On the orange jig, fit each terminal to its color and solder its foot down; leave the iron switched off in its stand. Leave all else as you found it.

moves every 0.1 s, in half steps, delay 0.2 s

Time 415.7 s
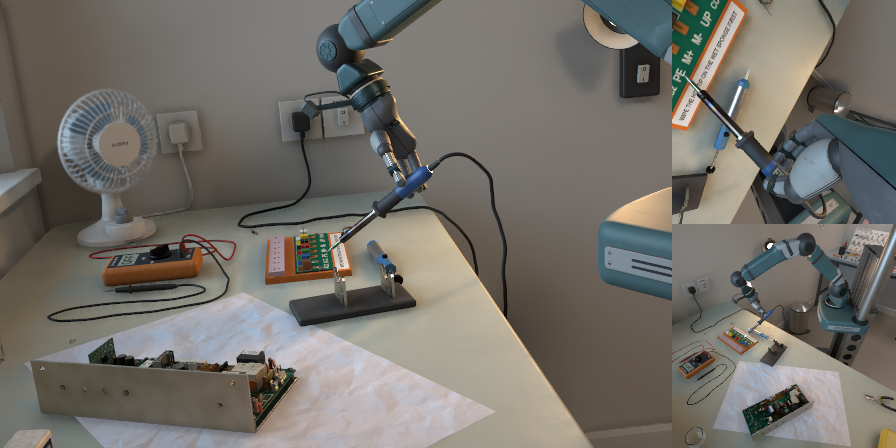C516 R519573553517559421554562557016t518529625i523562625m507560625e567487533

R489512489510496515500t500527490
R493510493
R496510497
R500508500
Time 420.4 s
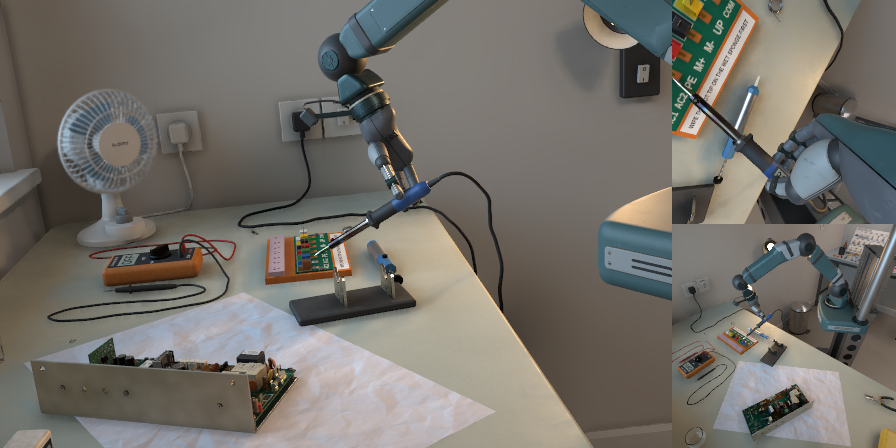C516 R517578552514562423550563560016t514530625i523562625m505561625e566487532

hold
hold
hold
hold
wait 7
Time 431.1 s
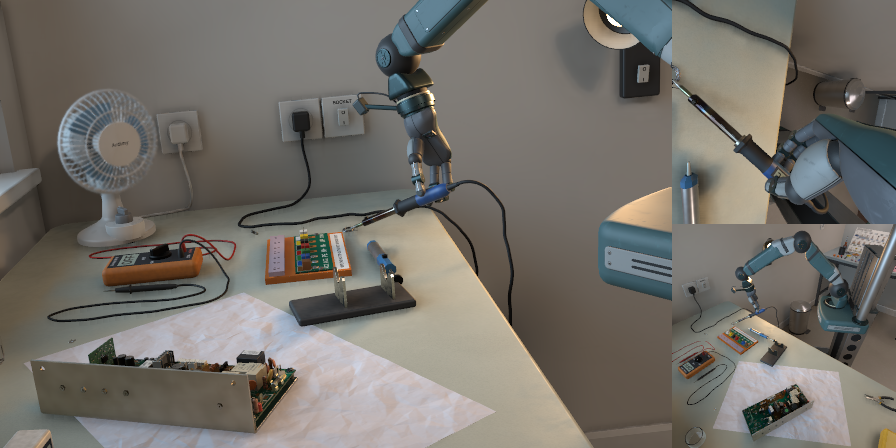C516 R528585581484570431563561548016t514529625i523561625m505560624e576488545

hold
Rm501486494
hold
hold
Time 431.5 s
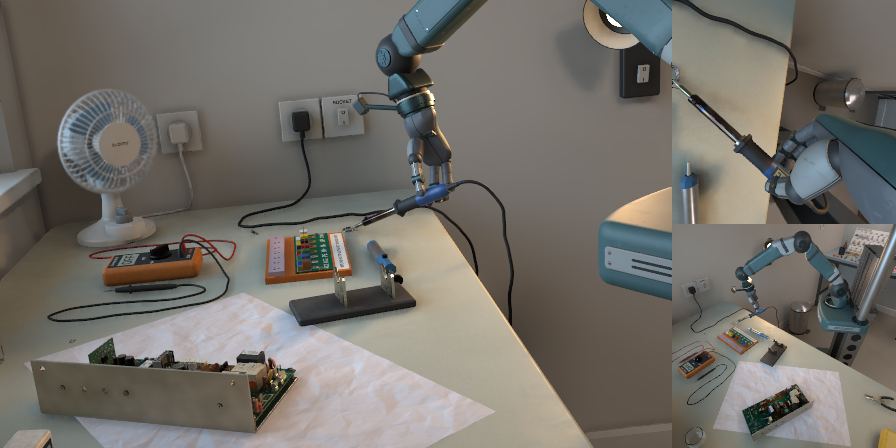C516 R528585581484570431563561548016t514529625i523561625m505560624e576488545

hold
Ri498489496m498487494
hold
hold
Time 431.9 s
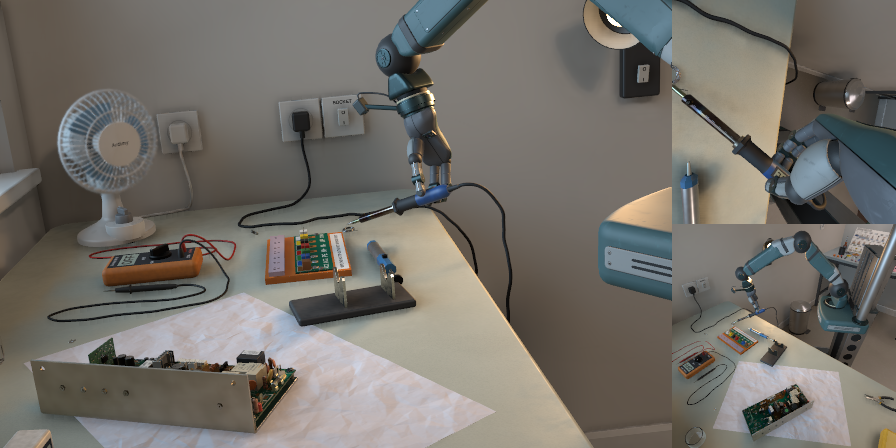C516 R528585581484570431563561548016t514529625i523561625m508561625e576488545

hold
hold
Rt503528489m499486493
R502500502498500498500
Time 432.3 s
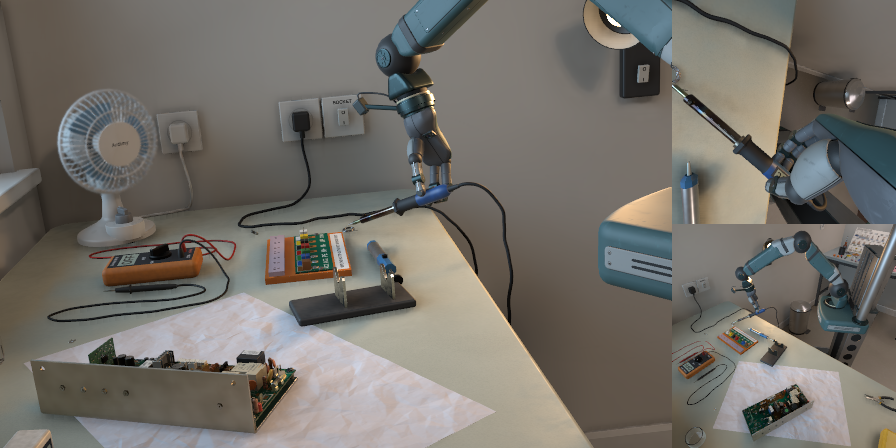C516 R528585581484570431563561548016t514529625i523561625m507561625e576488545

R503500504495502495500
R505502507493502493500
hold
R502502500
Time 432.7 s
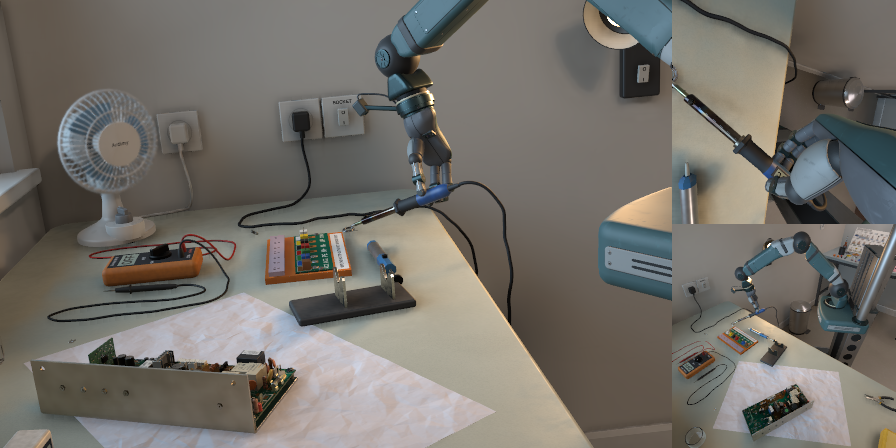C516 R529585582485569429564561547016t514530625i523561625m507561625e575489546

hold
hold
hold
hold
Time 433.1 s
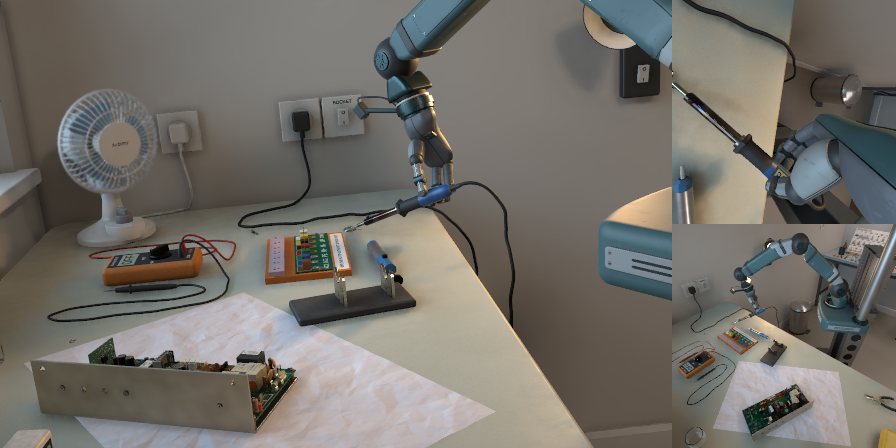C516 R529585582486568428565561545016t514530625i523561625m507561625e575490547

hold
hold
Rt504527490
hold
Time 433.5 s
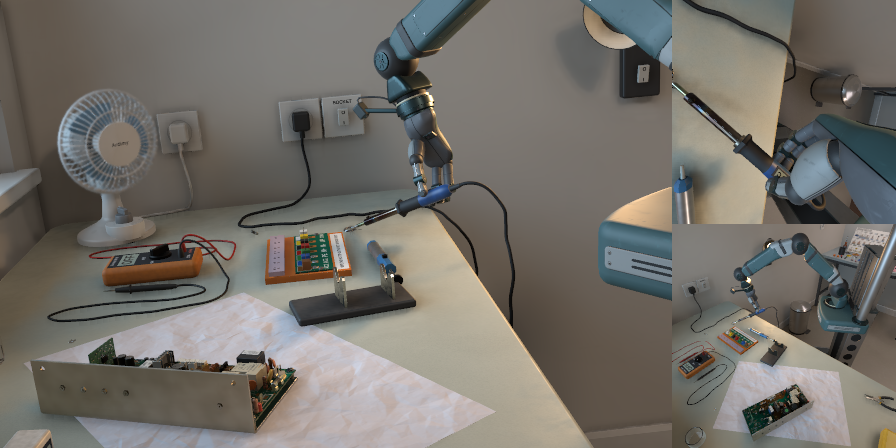C516 R529586582486568428565561545016t514530625i523561625m507561625e575490547

hold
hold
hold
hold
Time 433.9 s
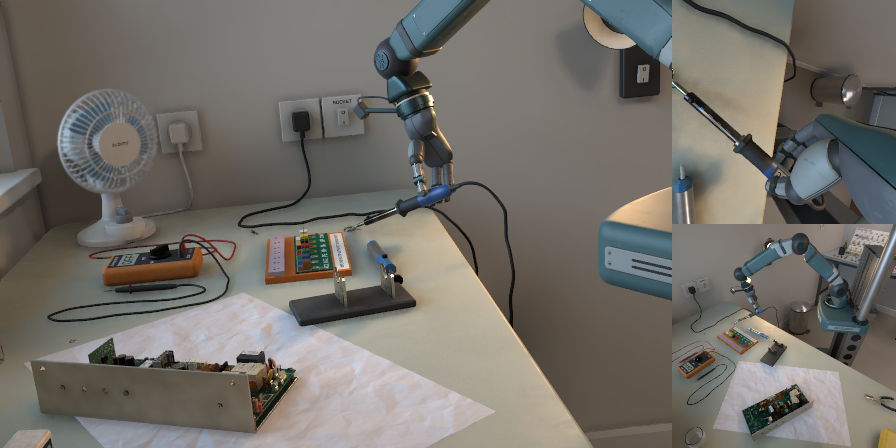C516 R529585582486568428565561545016t514530625i523561625m507561625e575490547

hold
hold
hold
hold
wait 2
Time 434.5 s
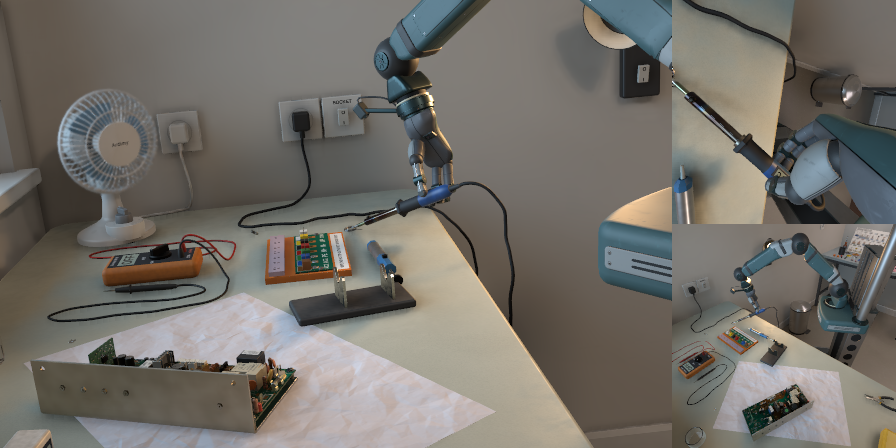C516 R529585582486568428565561545016t515530625i523561625m507561625e575490547

R504480497
R507460493
R503442478496496497500
R491436459493488495500
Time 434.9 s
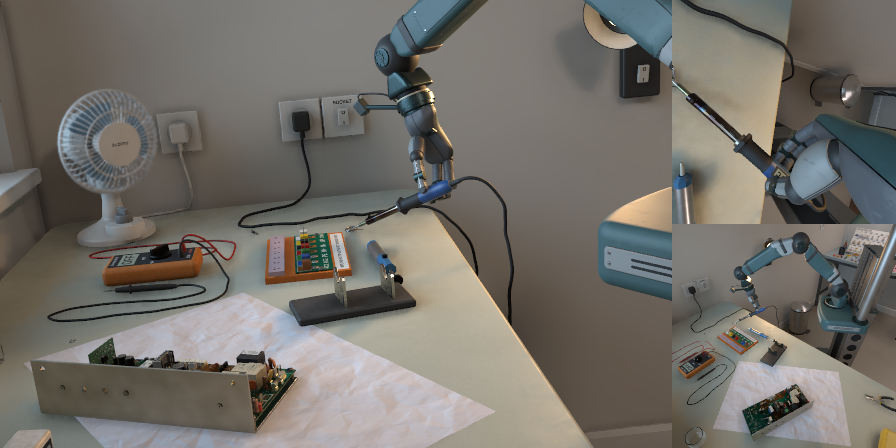C516 R530583582486568428565561545016t515530625i523561625m507561625e575489546

R467448431489476492500
R449466411485468490500
R448482417485468490500
R460494438487476490500
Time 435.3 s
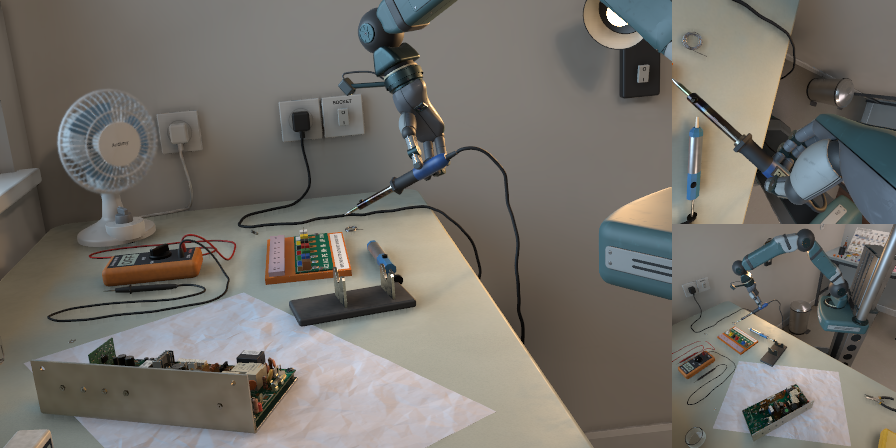C516 R527572572495565424563561548016t515530625i523561625m507561625e575485540

R476514469493486495500
R487528492496494499500
R496520503498498500500
hold
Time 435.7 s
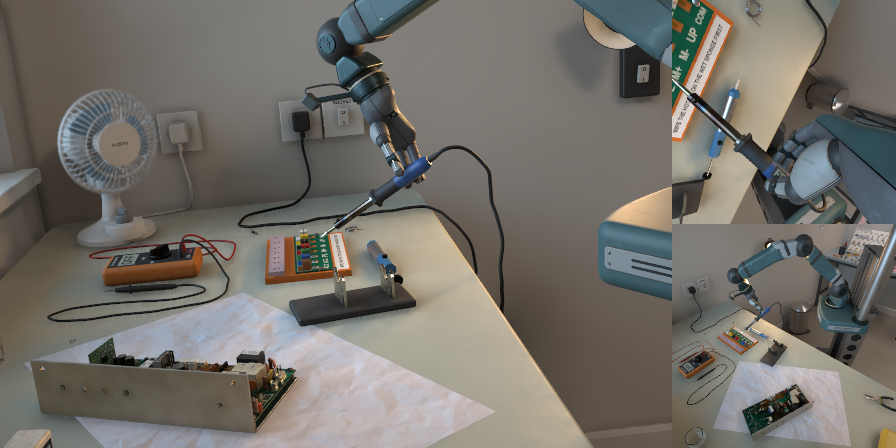C516 R518571558514558420557561555016t515530625i523561625m507561625e567489536

hold
hold
hold
hold
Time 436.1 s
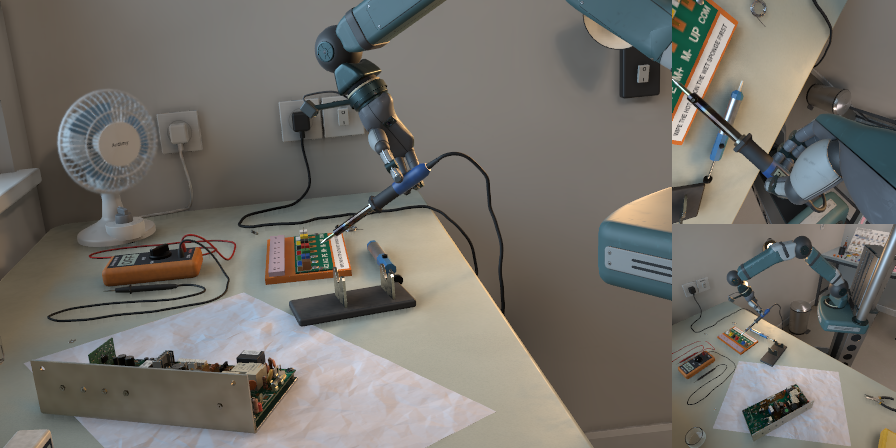C516 R518573558515558420557562555016t515530625i523561625m507561625e565491537

hold
hold
hold
hold
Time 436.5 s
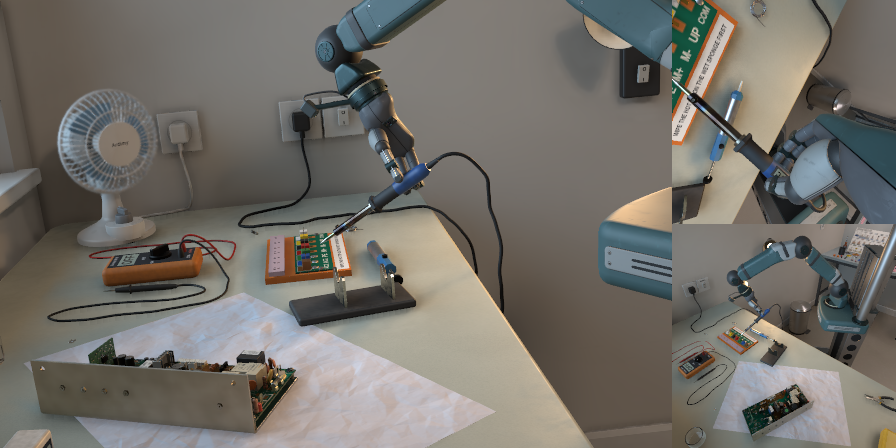C516 R518573558515558420557562554016t515530625i523561625m507561625e565491537

R494508501503500504500
R490514503505500507500
R492516501503500504500
R496514501502500502500
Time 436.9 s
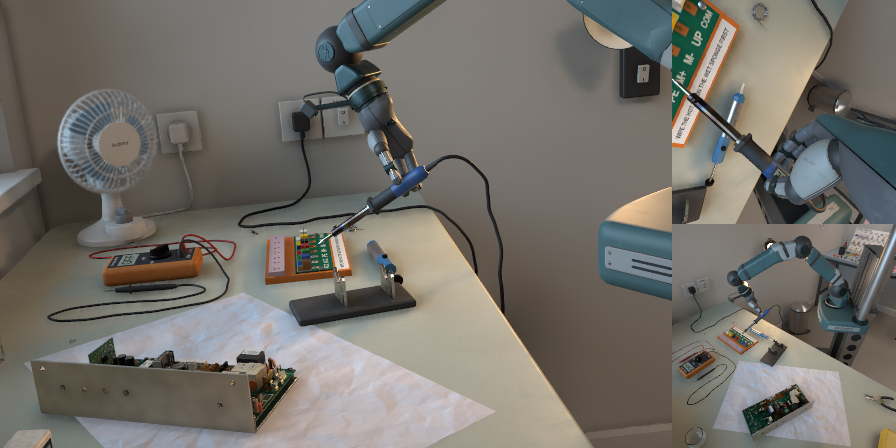C516 R517574558513559421555562556016t515530625i523561625m507561625e566490536

R498510500i499489496m499485492
R500508500
R502506500
R502504500
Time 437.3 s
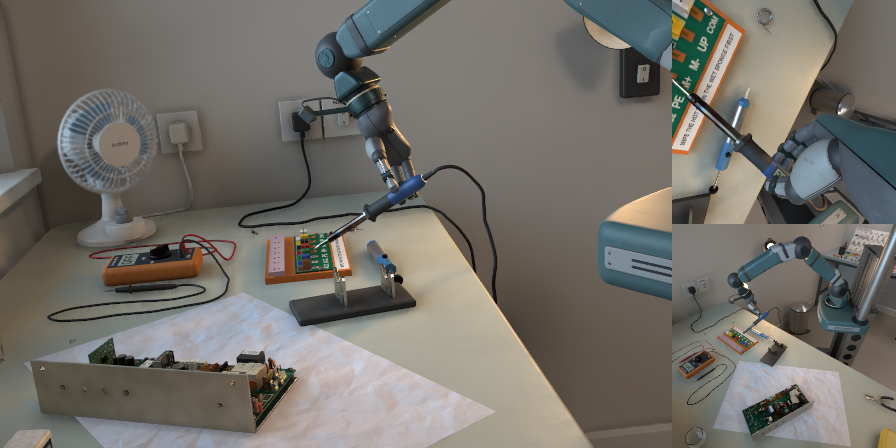C516 R516577559513560421554562556016t515529625i524561625m507561625e565491537

hold
hold
R500500500
hold
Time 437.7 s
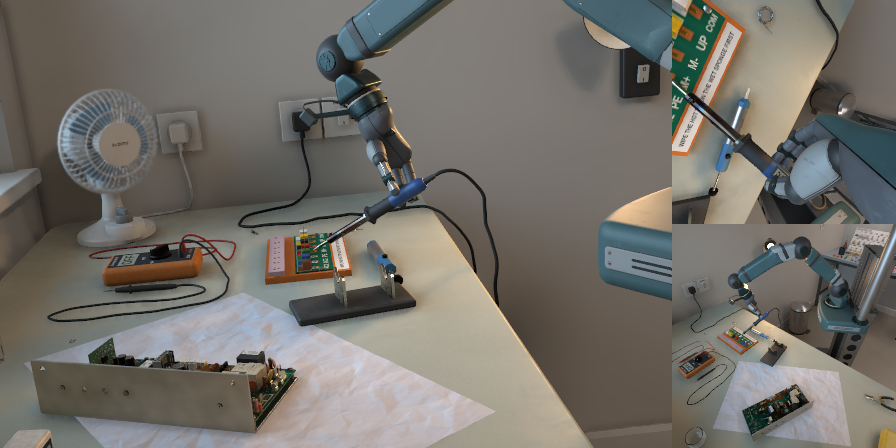C516 R516578559513560421554562556016t515529625i524561625m508561625e565491537

hold
hold
hold
hold
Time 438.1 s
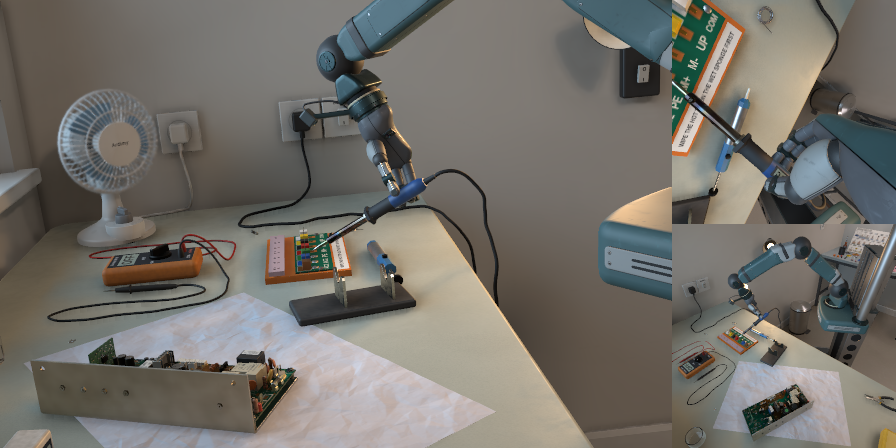C516 R516578559512560421554562556016t515529625i524561625m508561625e565491537

Rt504528490
hold
hold
hold
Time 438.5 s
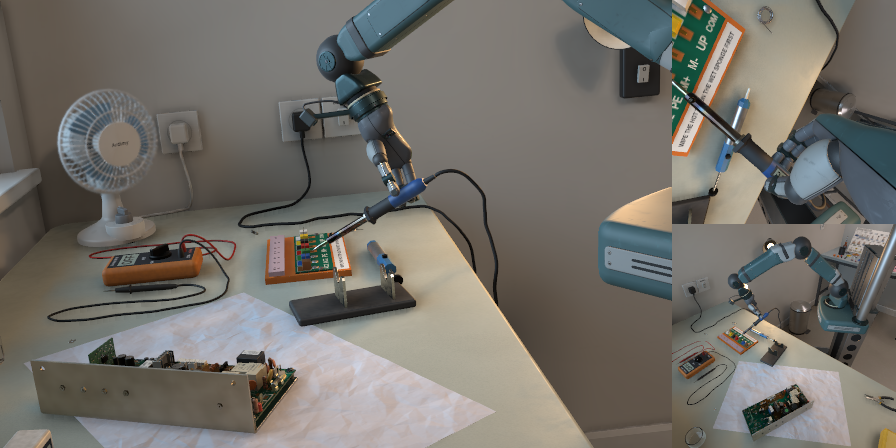C516 R516578559512560421554562556016t516529625i524561625m508561625e565491537

hold
hold
hold
hold
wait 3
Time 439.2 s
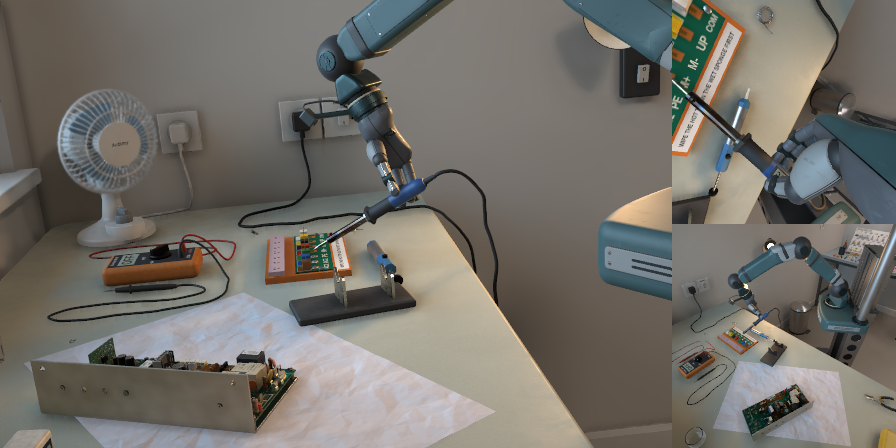C516 R516578559512560421554562556016t516529625i524561625m508561625e565491537

hold
hold
hold
hold
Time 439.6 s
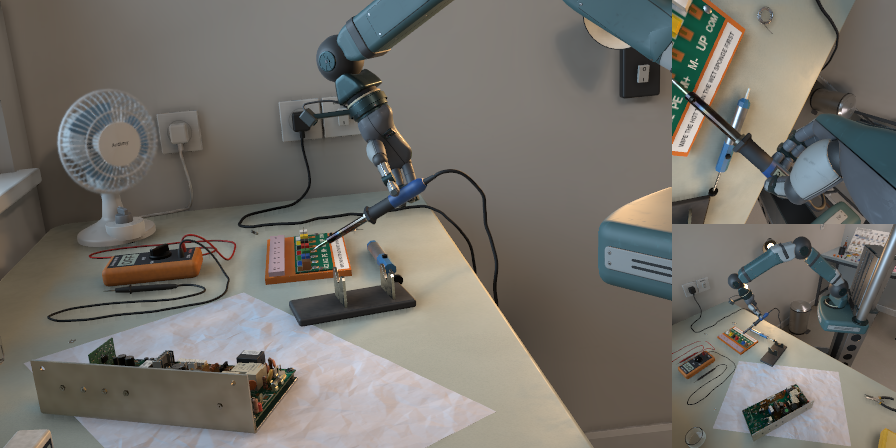C516 R516578559512560421554562556016t516529625i524561625m508561625e565491537

hold
hold
hold
hold
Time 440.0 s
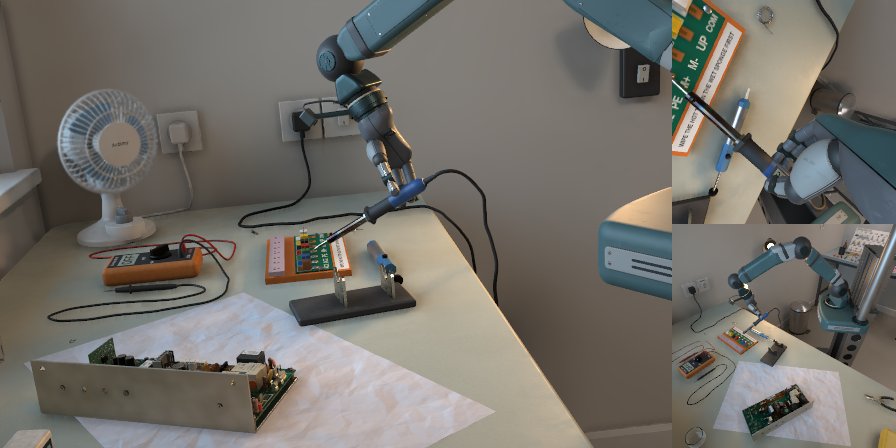C516 R516578559512560421554562556016t516529625i524561625m508561625e565491537

hold
hold
hold
hold
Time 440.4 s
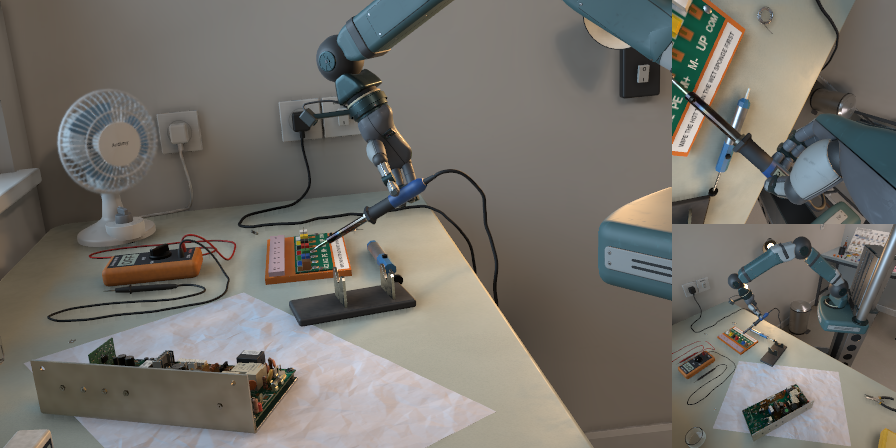C516 R516578559512560421554562556016t516529625i524561625m508561625e565491537

hold
R504482499
R512464500500502500500
R523458511502506500500
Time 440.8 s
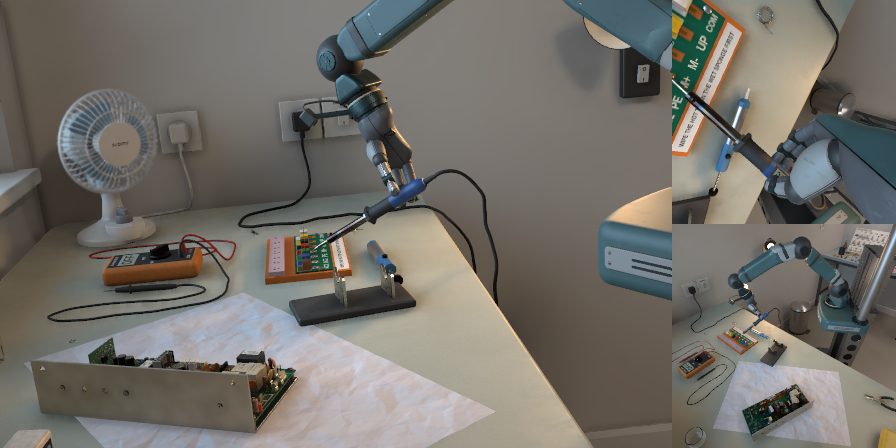C516 R516578559512560421554562556016t516529625i524561625m508561625e565491537

R533462528504512503500
R545482560509524505500
R554504584513532508500
R548518583511530508500
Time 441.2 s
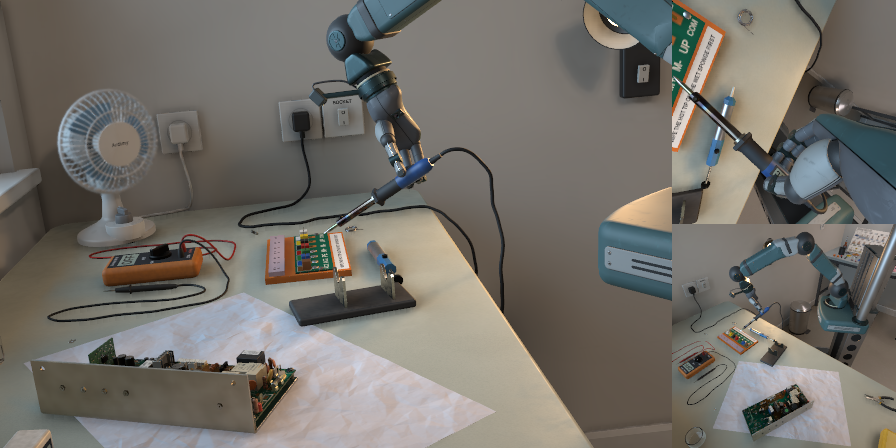C516 R520571560509561421556562555016t517529625i524561625m508560624e570486536

R534524567509522505500
R513530538506514503500
R498532514
R494520503
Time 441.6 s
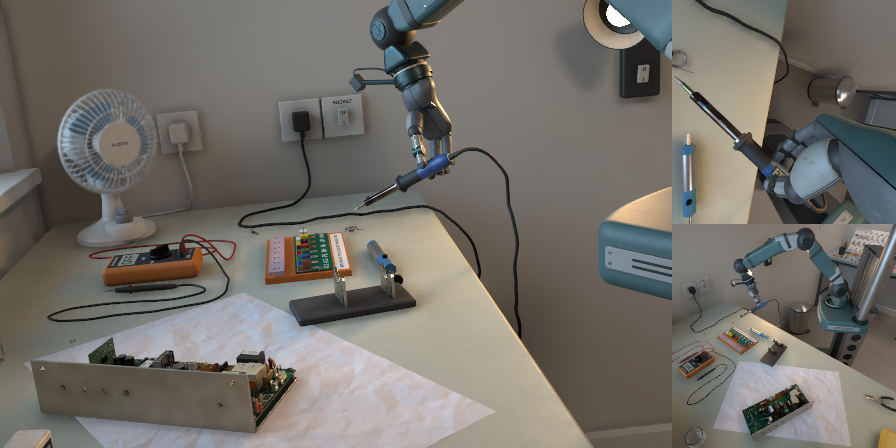C516 R530573578489567427563561547016t517529625i524561625m508560624e578485543

hold
R498500498
hold
hold
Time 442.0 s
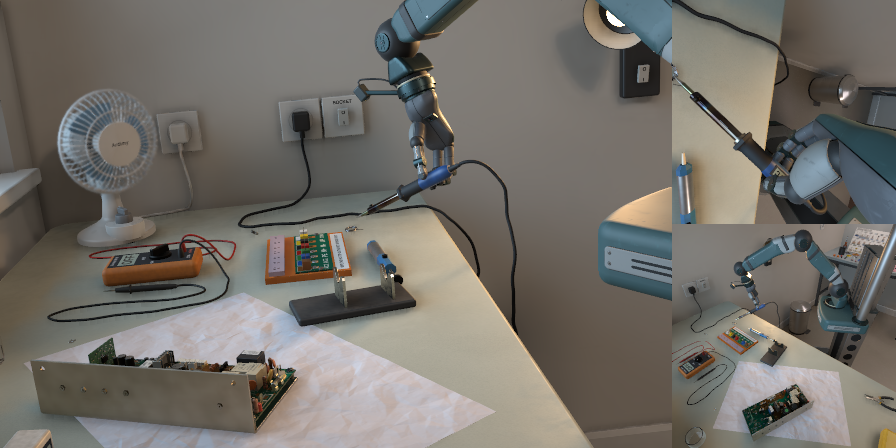C516 R530578582486568428565561545016t517529625i524561625m508560624e577487545

hold
hold
hold
hold
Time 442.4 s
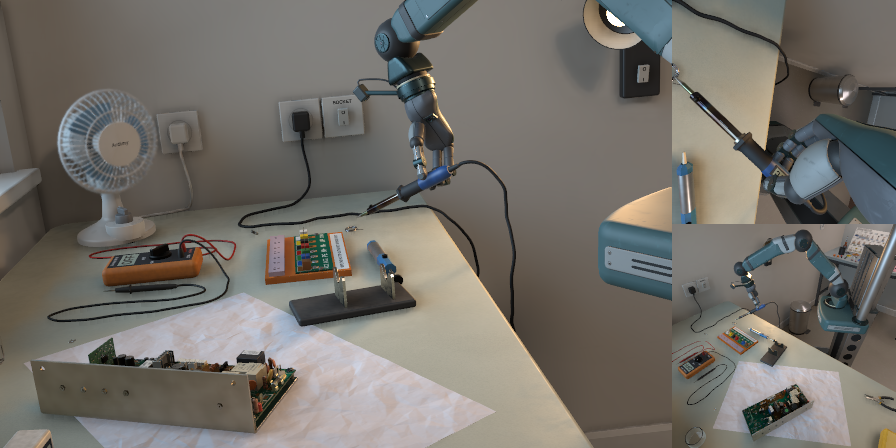C516 R530578581486568428565561545016t517529625i524561625m508560624e577487544

hold
R498512500503500504500
R496524497507500507500
R498524498
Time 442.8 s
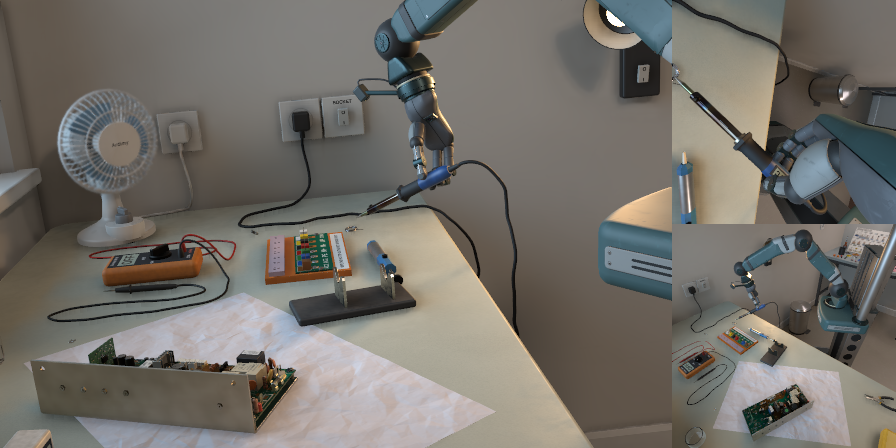C516 R530578581486568428565561545016t517529625i524561625m508560624e577487544

R498520500
R500514500
R500510498t502528489i498490496m498486493
R500506498
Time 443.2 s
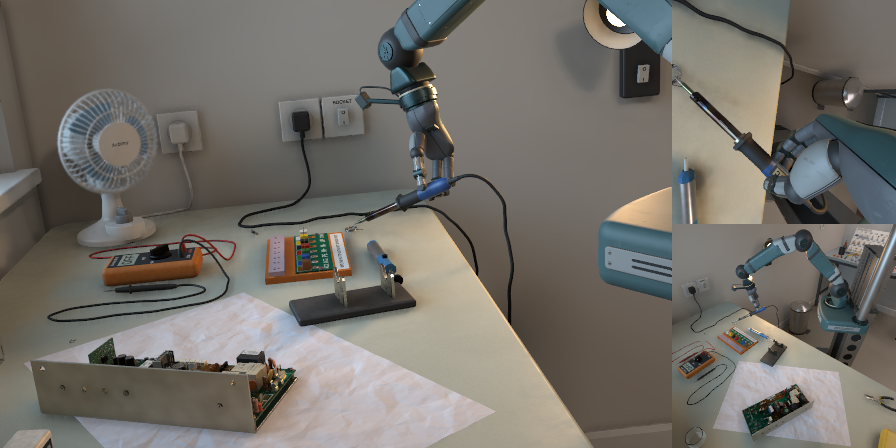C516 R530583581484570431563561548016t517529625i524561625m508560624e577487544

R500504500
hold
hold
hold
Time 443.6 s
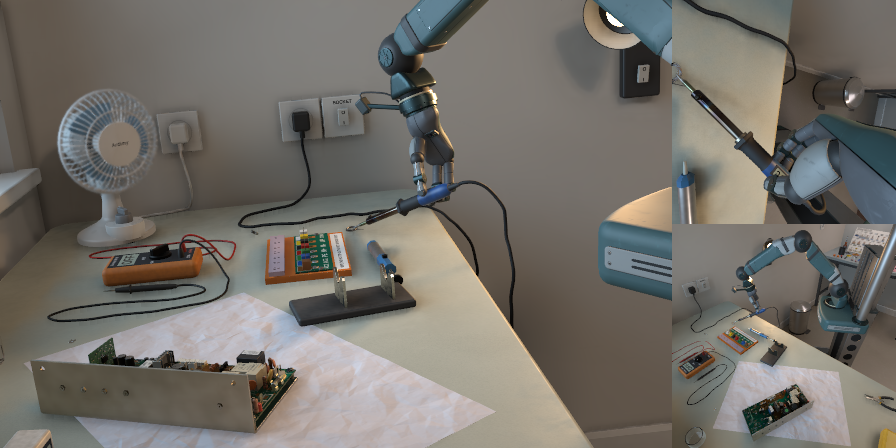C516 R530585581484570431563561548016t517530625i524562625m507561624e576487545

hold
hold
hold
hold
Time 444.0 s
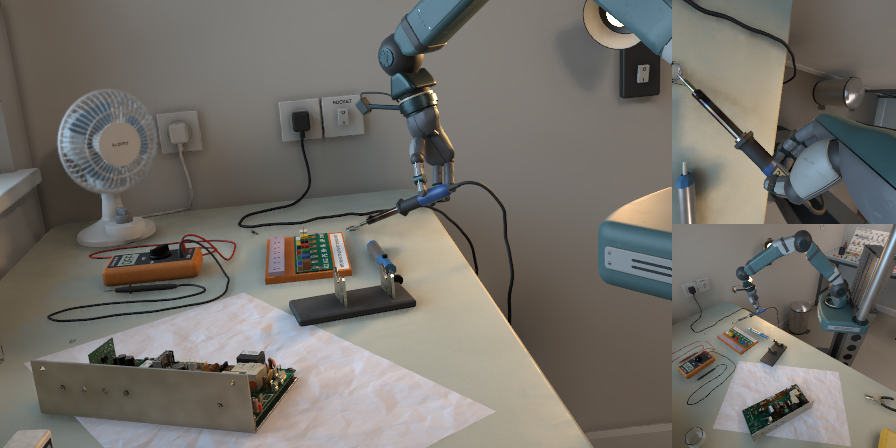C516 R530585581484570431563561548016t517530625i524562625m507561624e576487545

hold
hold
Rt501527490i498489497
hold
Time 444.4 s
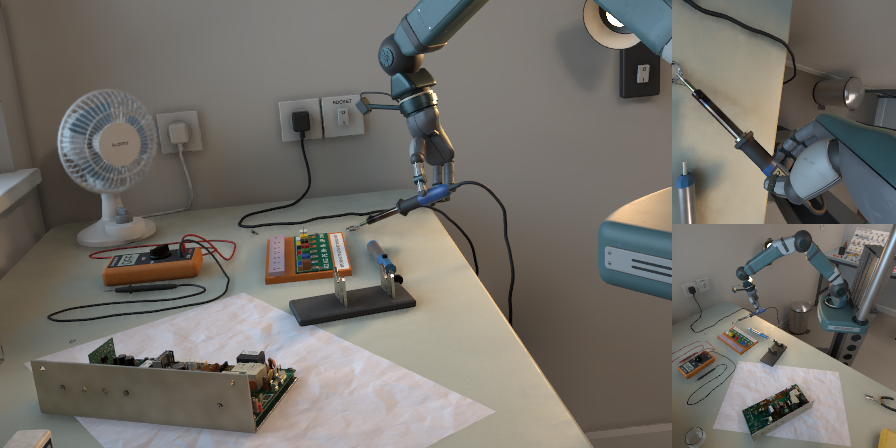C516 R530585581484570431563561548016t517530625i524562625m507561624e576487545

hold
hold
hold
hold
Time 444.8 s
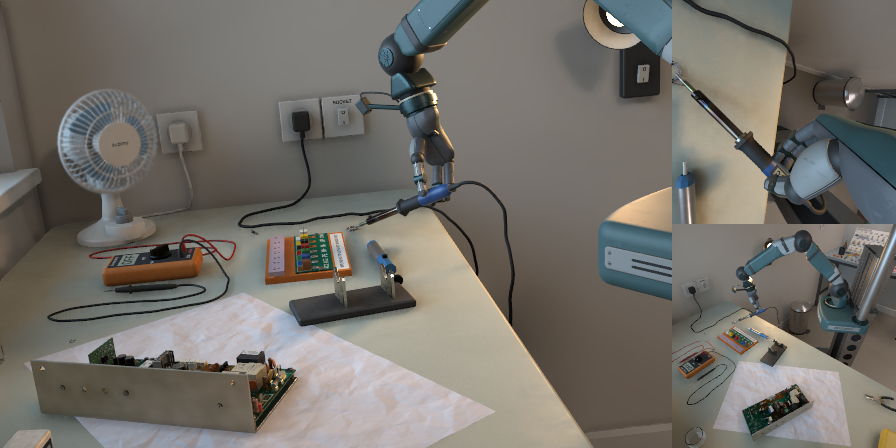C516 R530585581484570431563561548016t516530625i524562625m507561624e576487545

hold
hold
hold
R500496498
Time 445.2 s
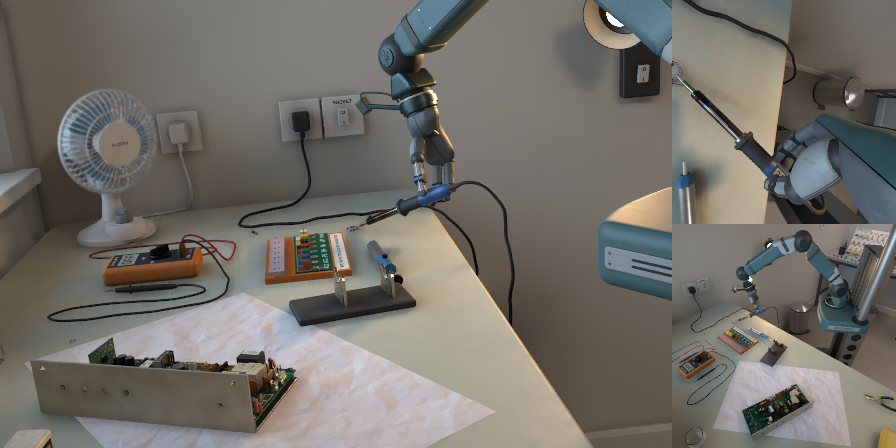C516 R530585581484570431563561548016t516530625i524562625m507561624e576487545

R504482497
R505466493500498500500
R500446482498494500500
R490436468495490495500
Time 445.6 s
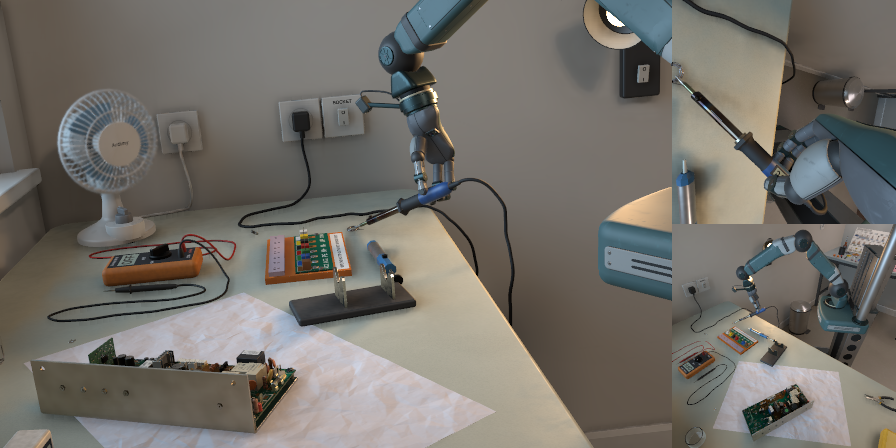C516 R530583581484570431563561548016t517530625i524562625m507561624e577486544

R465446445489480491500
R445464430483470488500
R444482436485470488500
R456496454489478492500t500527489i499489496
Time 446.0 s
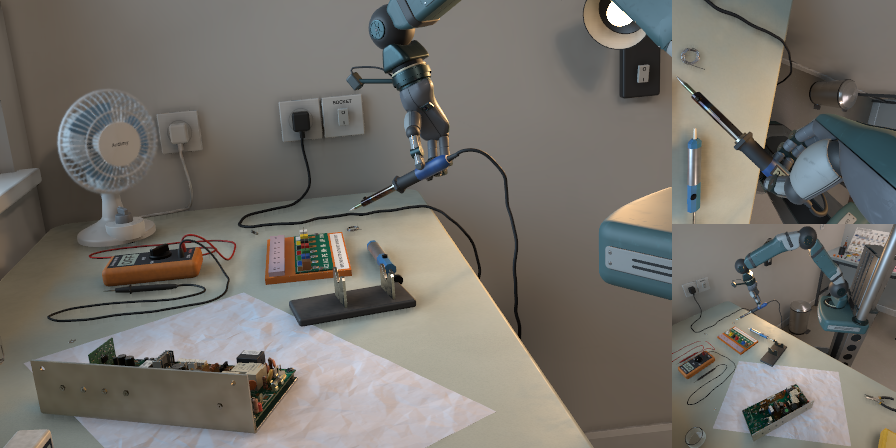C516 R527571573492568427561562550016t517530625i524562625m507561624e577483539

R472512480493488495500
R486526498496494497500
R495520505
hold
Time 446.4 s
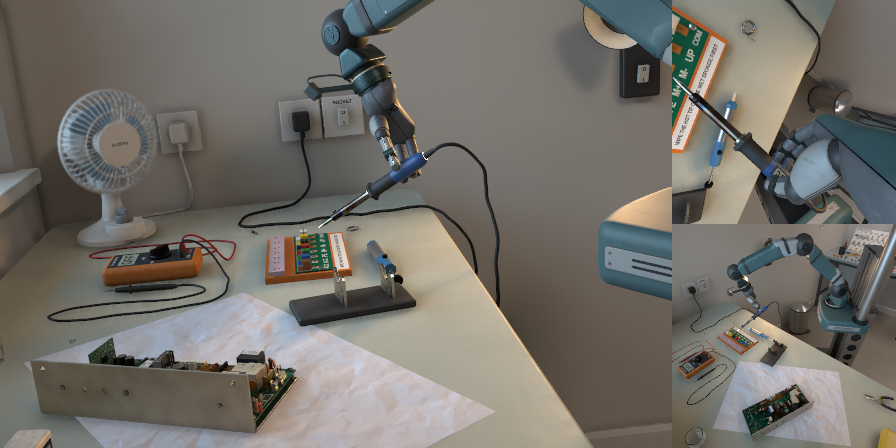C516 R517570562510561421556562555016t516530624i524562625m507561624e567489537

hold
hold
hold
hold
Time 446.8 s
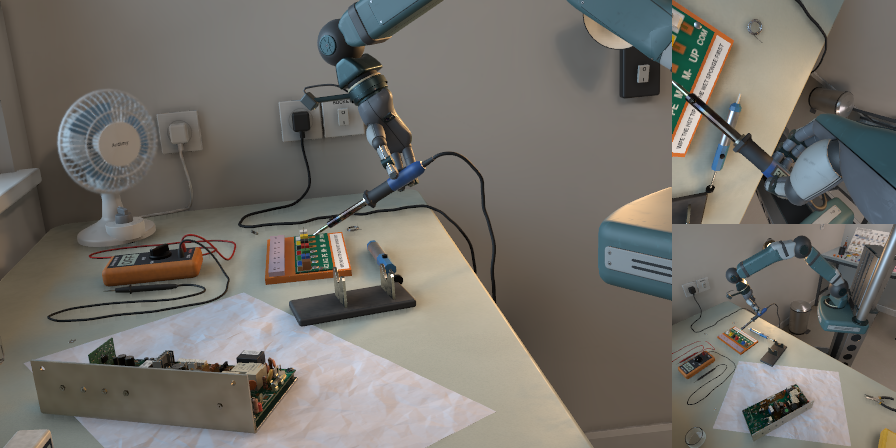C516 R516572562510560421556562555016t515530624i524561625m507561625e566491538

hold
hold
hold
R497510506498500498500
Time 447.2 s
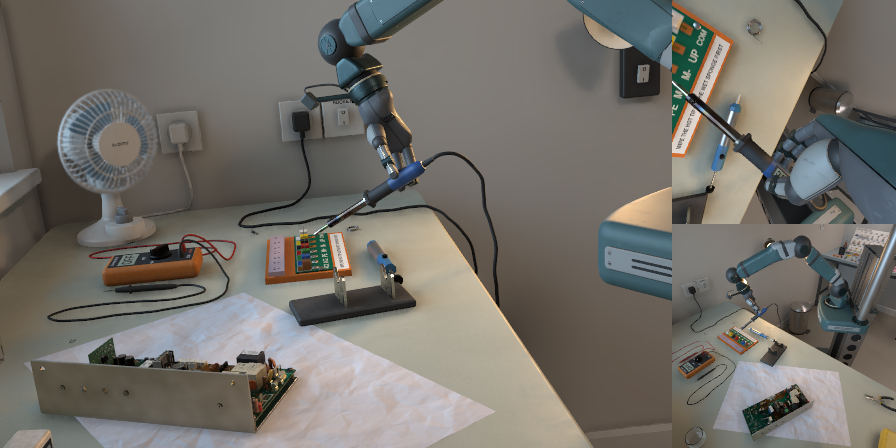C516 R517572562510560421556562555016t515530624i524561625m507561625e566491538

R494518513498502498500t502527490i498491497m498485493
R494518513
R497514506
R500512502
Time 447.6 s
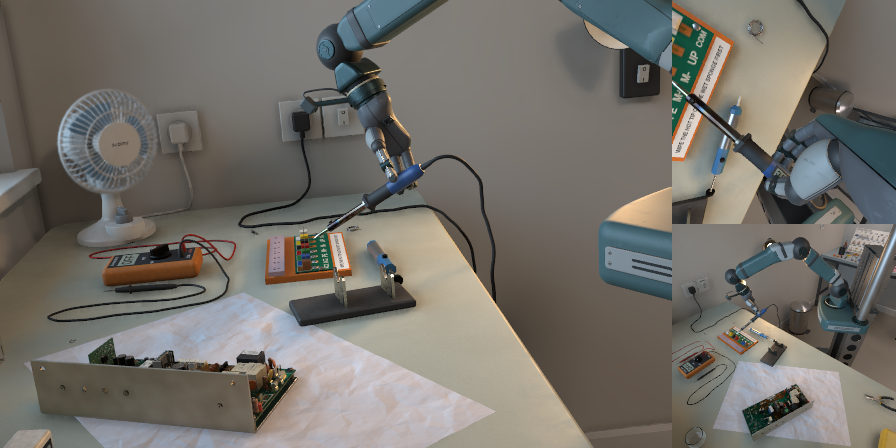C516 R516574564510560421556562554016t515530624i524561625m507561625e565493539

R500510500
R500506500
R500504498
hold
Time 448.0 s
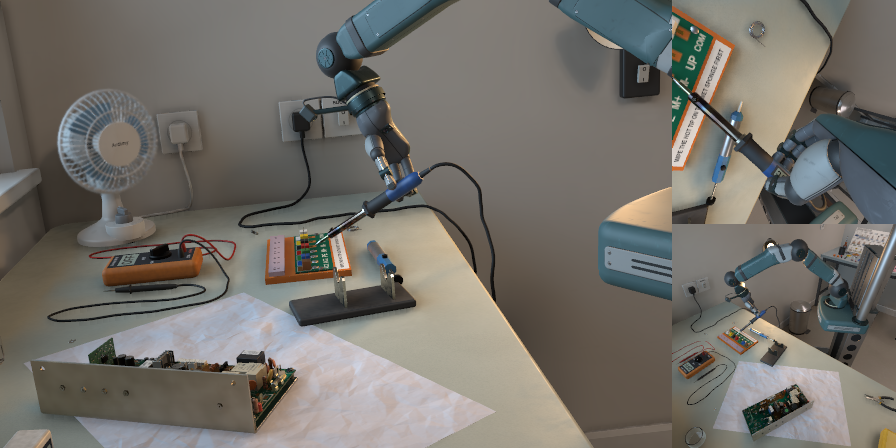C516 R516577565510560420557562554016t515530624i524562625m506561625e564494540

hold
hold
hold
hold
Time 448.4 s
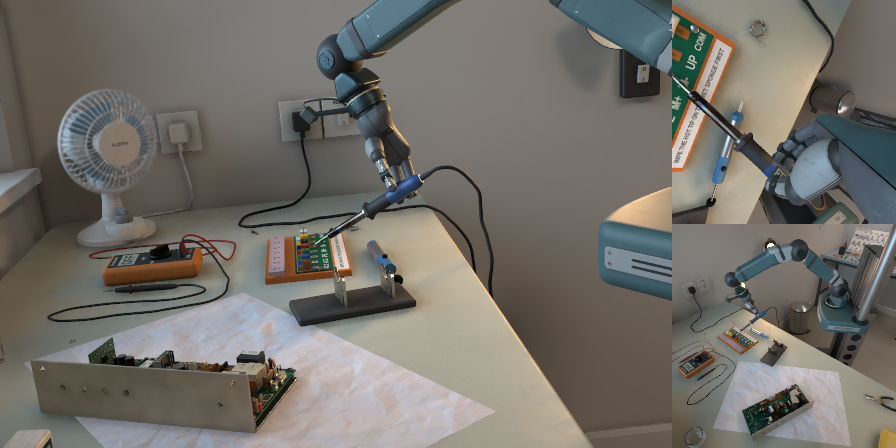C516 R516578565510560421557562554016t515530624i524562625m506561625e564495540

hold
hold
hold
R502490500
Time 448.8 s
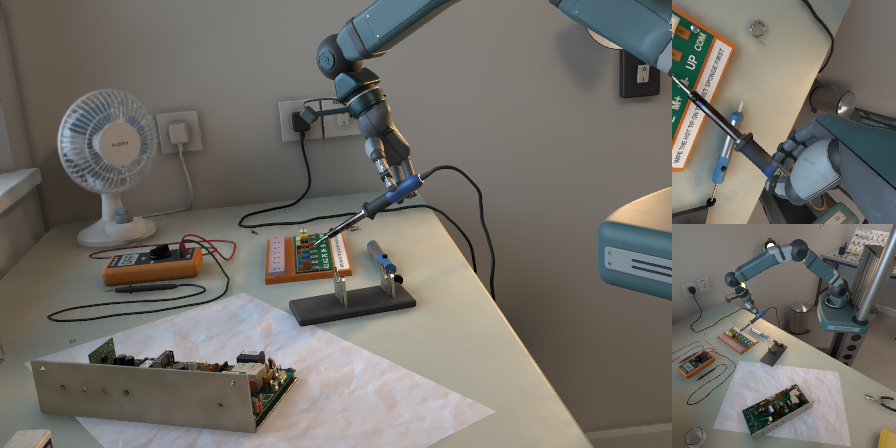C516 R516578565510560421557562554016t515530624i524562625m506561625e564495540

R504482499
R504486499
hold
hold
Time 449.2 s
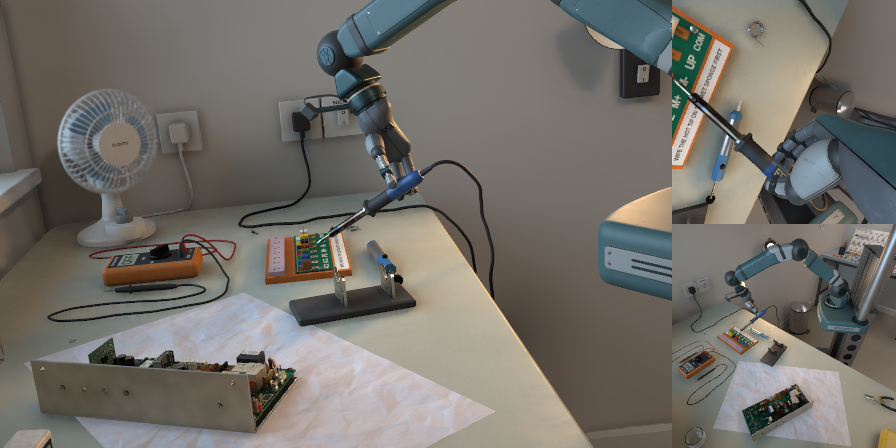C516 R516576564510560420557562554016t515530624i524562625m506561625e565494540

hold
hold
hold
hold
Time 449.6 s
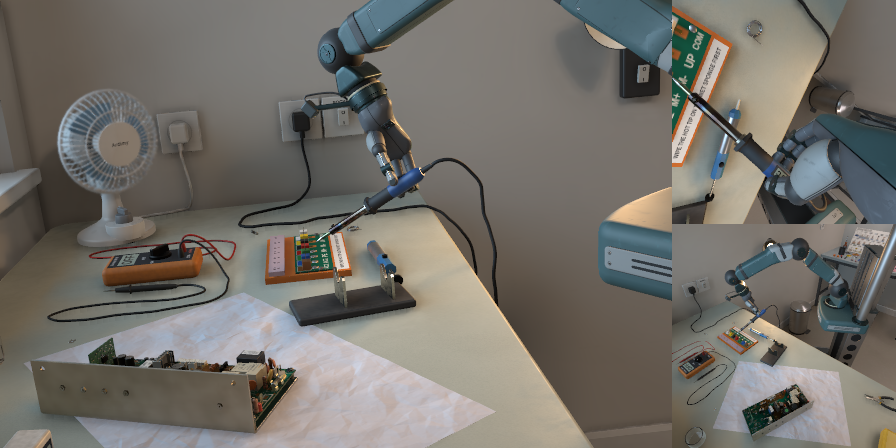C516 R516576564510560420557562554016t515530624i524562625m506561625e565493540

R496502499
R492506499
R494508497
R500508498
